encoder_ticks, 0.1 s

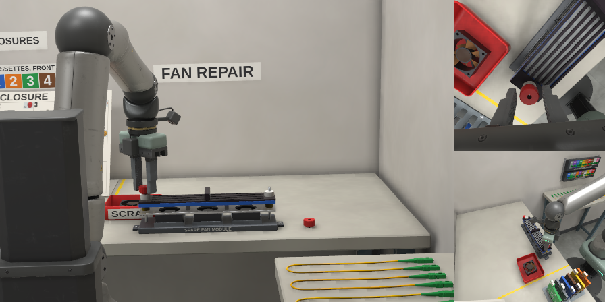R joints 25 9 15 108 -3 64 -144, 465 -85 97, 0 0 -100, -70 -71 0, 35. Torso joints 343. Camera -1164 -250 501, 98 -1 -20, -2 -100 -2
2331,2146,2219,3272,2019,2778,406,35,343

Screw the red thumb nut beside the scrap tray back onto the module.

2330,2146,2219,3272,2019,2778,406,14,343
